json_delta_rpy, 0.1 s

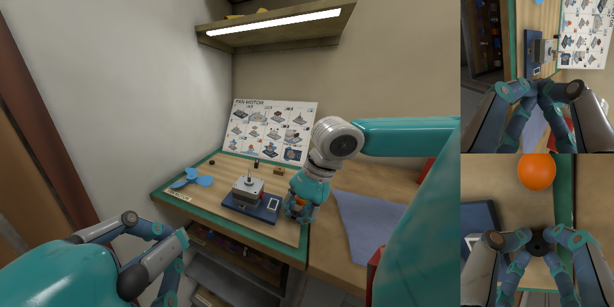R 241 -395 927, 17 2 -99, -82 55 -13, 22, tips 0 -17 125, 17 0 125, 0 18 125, -18 0 125. L 264 -92 1077, 46 -76 -46, 74 4 67, 3, tips 0 8 122, 7 0 122, 0 -8 123, -7 0 122. Base. Head -44 24. Camera 142 -64 1229, 66 -63 -41, -69 -72 0

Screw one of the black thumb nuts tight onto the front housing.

{"right": {"grip": 0.04, "thumb": {"thumb_x": 0.0, "thumb_y": 4.2, "thumb_z": -2.3}, "index": {"index_x": -6.3, "index_y": 0.0, "index_z": -3.2}, "middle": {"middle_x": 0.0, "middle_y": -6.6, "middle_z": -3.3}, "ring": {"ring_x": 6.7, "ring_y": 0.0, "ring_z": -3.2}}, "left": {"grip": 0.00}}
